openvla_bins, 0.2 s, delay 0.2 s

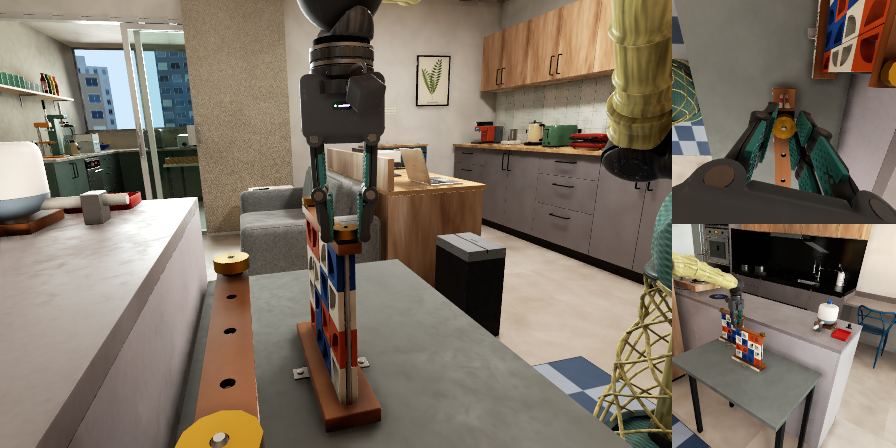R 10 -4 411, 3 97 24, -100 2 4, 26. Base. Camera 350, -3 -97 -24

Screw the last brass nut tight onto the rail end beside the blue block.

128 128 128 128 133 129 40 128 128 128
